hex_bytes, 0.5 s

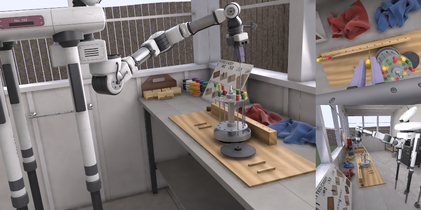R 368 186 1376, 17 98 5, 28 0 -96, 13. Base. Camera 1376, -2 26 97, 100 8 0

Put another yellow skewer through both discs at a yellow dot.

5B3BCA470800800800EE4800800800
